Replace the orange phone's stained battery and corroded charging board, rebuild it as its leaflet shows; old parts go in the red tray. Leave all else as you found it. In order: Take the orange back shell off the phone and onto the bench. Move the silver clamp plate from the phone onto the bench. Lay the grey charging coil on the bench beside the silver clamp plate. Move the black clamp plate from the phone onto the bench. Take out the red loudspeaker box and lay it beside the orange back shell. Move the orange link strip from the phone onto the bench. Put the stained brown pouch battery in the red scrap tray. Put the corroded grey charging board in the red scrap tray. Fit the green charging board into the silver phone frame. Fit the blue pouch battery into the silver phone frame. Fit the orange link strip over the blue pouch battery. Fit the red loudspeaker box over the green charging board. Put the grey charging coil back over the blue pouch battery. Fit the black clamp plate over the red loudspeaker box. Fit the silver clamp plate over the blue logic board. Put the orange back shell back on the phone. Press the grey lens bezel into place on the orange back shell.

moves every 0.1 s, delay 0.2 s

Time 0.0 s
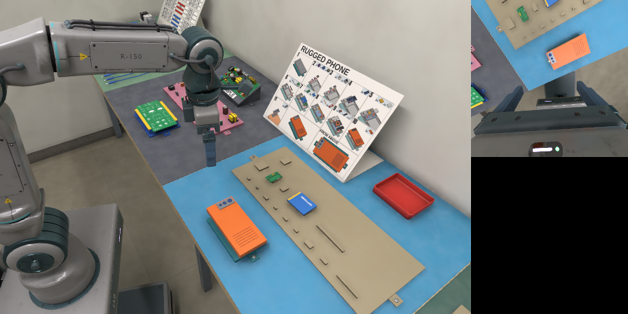C543 R486619393500600500520500402110e408553354

hold
R500498500
R500494500e500494500
R500489500e500488500
R500483500e500481500
R500478500e500479500
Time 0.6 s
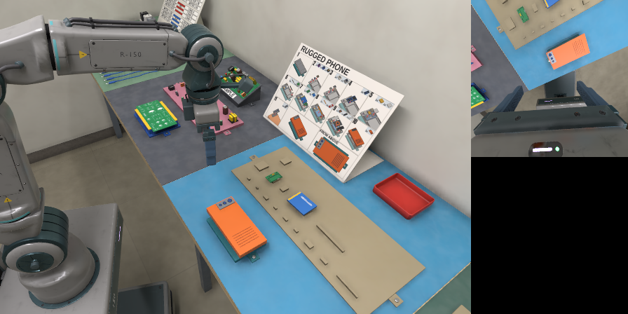C543 R486617393500600500520500402110e408551354

R500473500e499477500
R500472500e499477500
R500475500e500477500
R500478500e500478500
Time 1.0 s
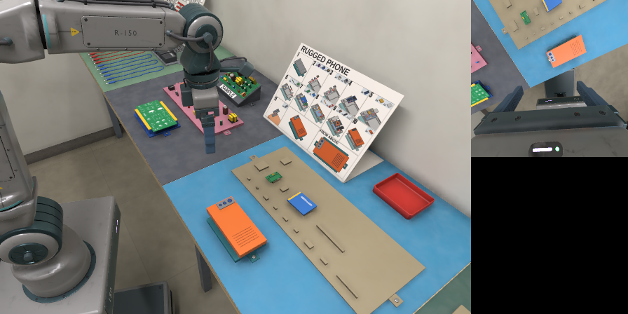C543 R486608393500600500520500402110e408544354

R500478500e500478500
R500477500e500478500
R500477500e500478500
R500479500e500478500
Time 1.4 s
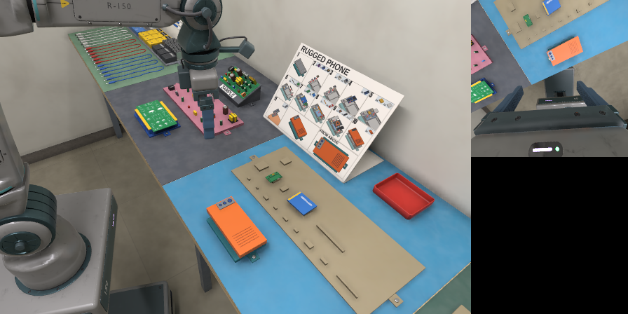C543 R486597393500600500520500402110e407533354

R500478500e500478500
R500478500e500478500
R500478500e500478500
R500479500e500478500
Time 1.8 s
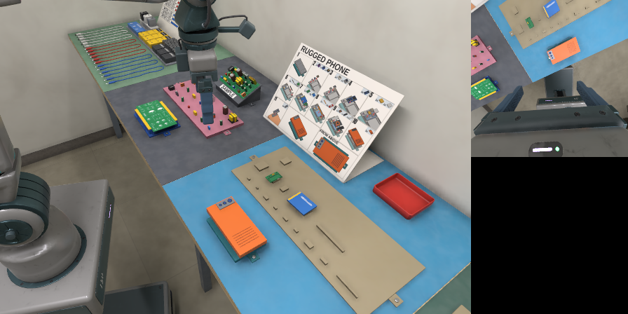C543 R486588393500600500520500402110e407524354

R500479500e500478500
R500478499e500478500
R500478499e500478500
R500478500e500478500
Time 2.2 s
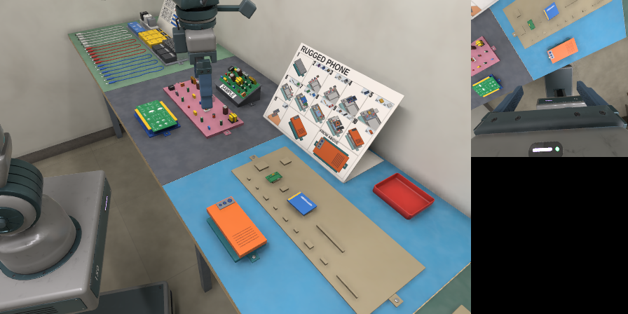C543 R486581393500600500520500402110e407517354

R500480500e500478500
R500484500e501478500
R500489500e501483500
hold
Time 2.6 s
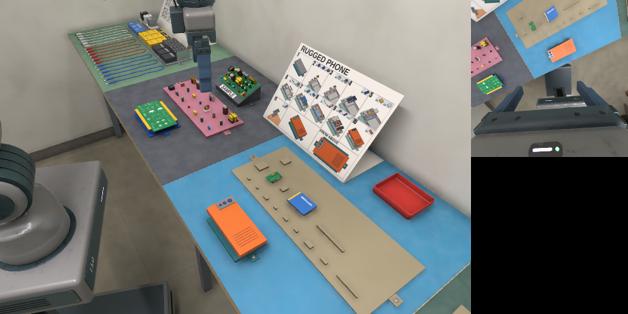C543 R486572393500600500520500402110e407508354

hold
hold
hold
hold
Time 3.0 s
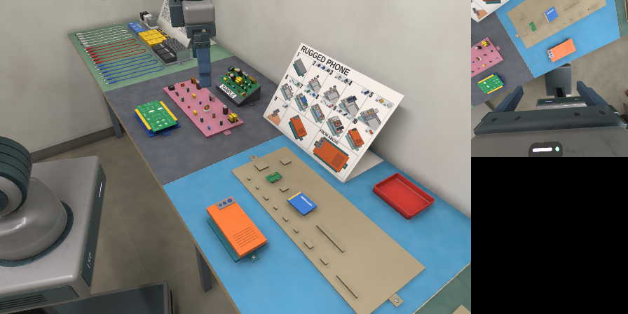C543 R486570393500600500520500402110e408504354

B501500499
B507500489
B518500474
R502500499 B526499461
B525499462
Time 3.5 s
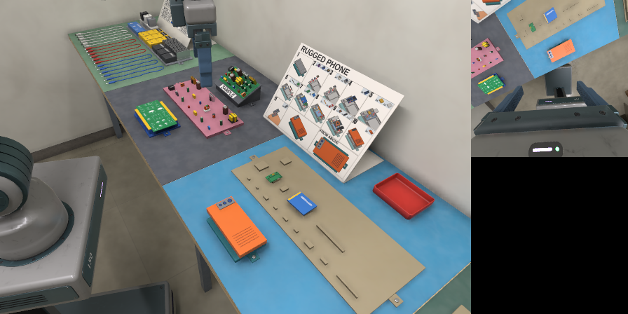C543 R489570391501600500517500401110e411504354

B515500477
B512500490
B519500490
R501501501 B531499480
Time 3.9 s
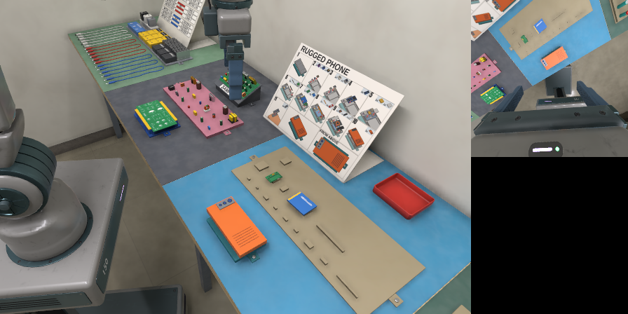C543 R500570383500600500509500400110e418504352

B535499475
B526499482
hold
hold
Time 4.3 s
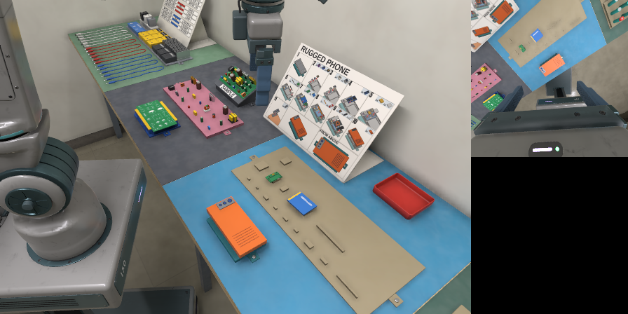C543 R514571378500600500504500400110e428504352

hold
R501500500
hold
hold
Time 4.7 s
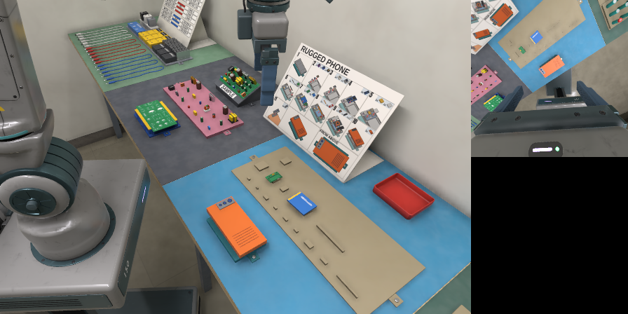C543 R514570378500600500504500400110e431504352

hold
hold
R499510499500503500500
R497522499500507500500
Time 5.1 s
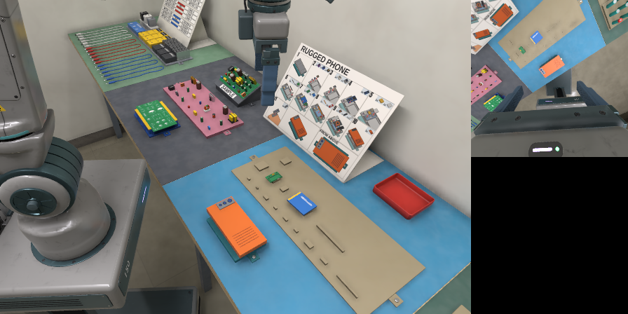C543 R514570378500600500504500400110e431504352

R495536498500511500500
R493545498500514500500
R492552498500517500500
R492554498500518500500
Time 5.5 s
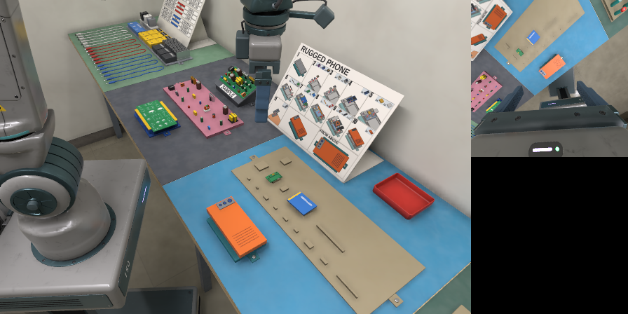C543 R513583378500600500490500400110e432504352

R492555497500519500500
R492553497500520500486
R492550497500520500500
R493548498500520500500
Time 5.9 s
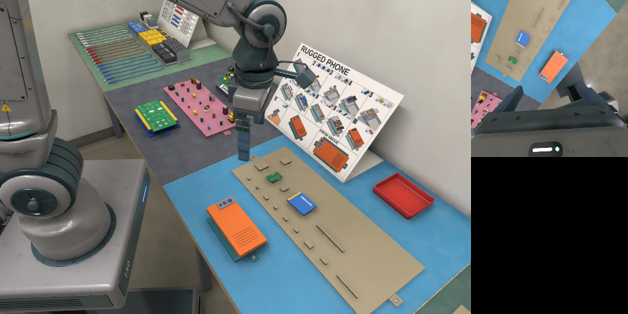C543 R510603377500600500467500405107e435505353

R493545498500520500500
R494542498500520500500
R494541498500519499500
R494542498500518499500
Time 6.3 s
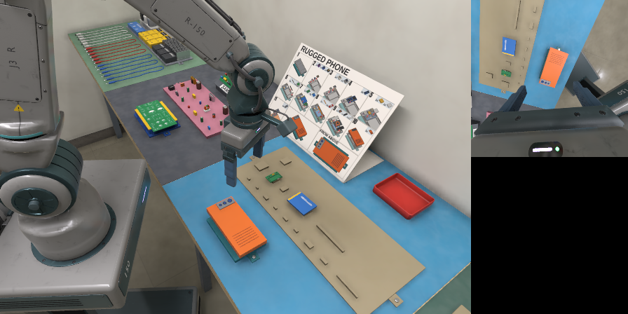C543 R507624376499600500439500421096e446507355

R494547498500518500500
R494551498500518500500
R495552498500515500500
R496548498500511500500
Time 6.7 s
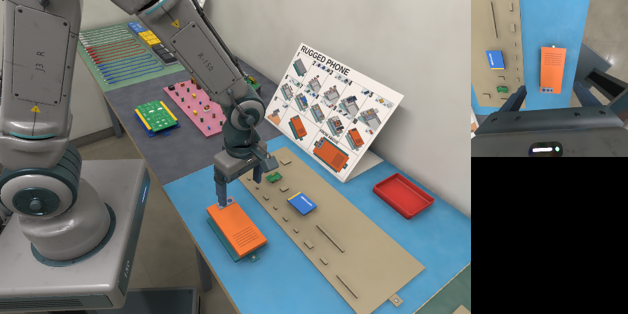C543 R505641375500600500423500437096e454510358

R497539499
R498529500
R499515500500500499500
R500505500
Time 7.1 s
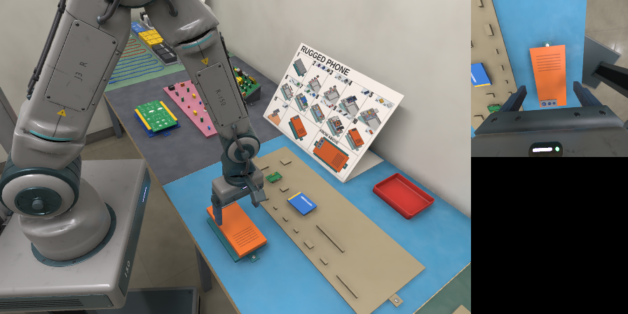C543 R504659375499600500415499447096e470519364

hold
hold
R499507500500500500496
R498513501500499500500
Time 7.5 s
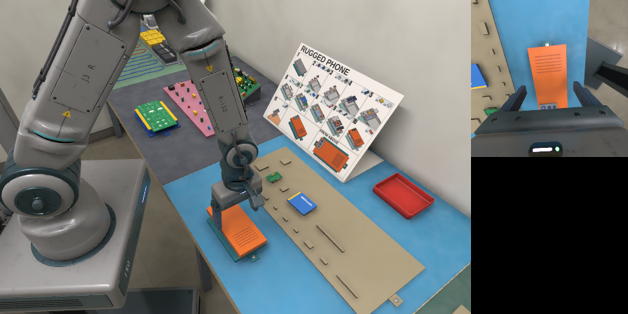C543 R503662375500600500415500447096e473521365

R498517501
R498515501
R498512500
R499509500
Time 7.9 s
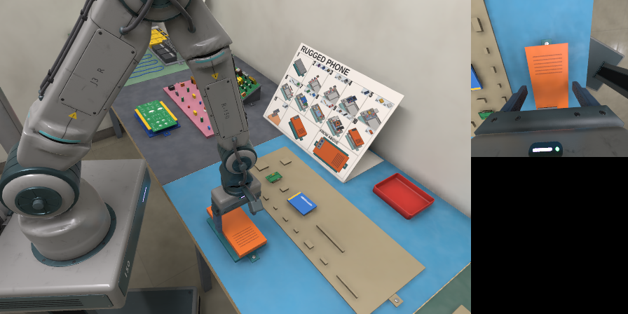C543 R503667375500600500415500447092e477525367

R500508500
R500508500
hold
hold
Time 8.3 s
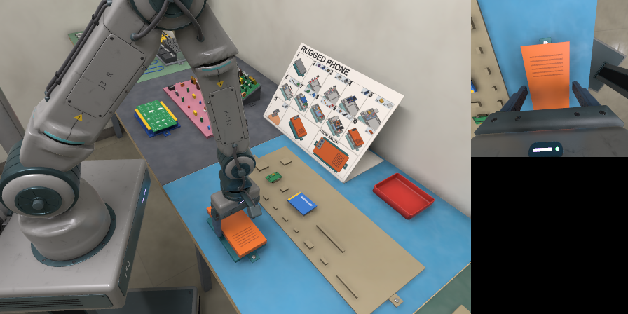C543 R502671375500600500415500447092e480527368

R500500500
R500500500500500500460
R500500500500500500460
R500500500500500500460
R500500500500500500490
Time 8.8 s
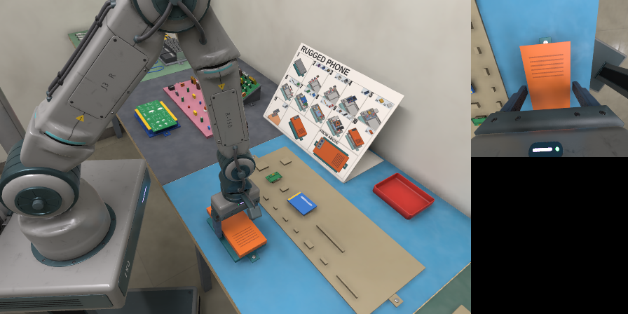C543 R502672375500600500416500447079e481528368

R500497500500500500490
R500492500500500500490
R500486500
R500483500
R503486496
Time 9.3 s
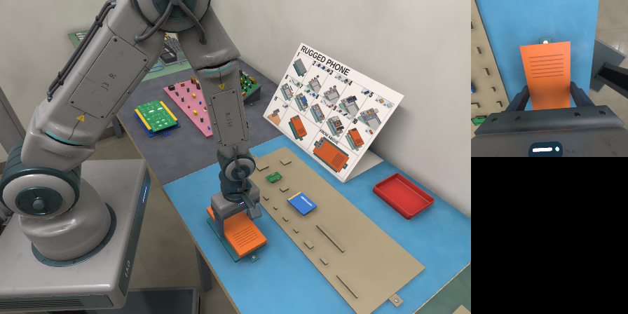C543 R503670375500600500416500446079e478526367

R509486490
R517487480
R527491469
R534496462
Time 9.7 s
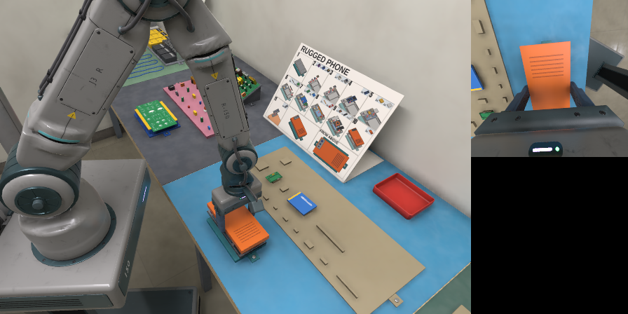C543 R504665374500600500416500447079e475523365

R538499458
R538499457
R538500456
R538501457e515514468
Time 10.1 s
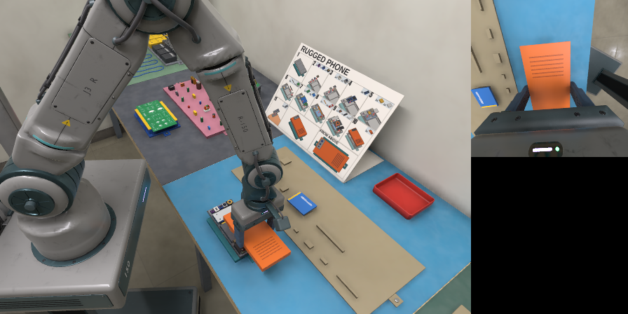C543 R517662359500600500416500446079e479525354

R538503457e516516469
R536510459e519521473
R532521464e523528477
R524531473e524531482
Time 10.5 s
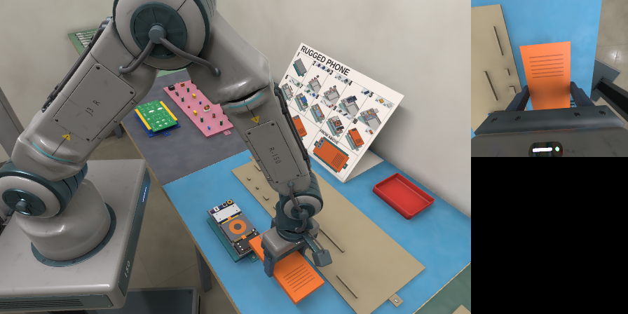C543 R534663339500600500416500446079e487532339

R514534484e521528489
R506528493e516521495
R502518499e509513499
R500510500e505507500
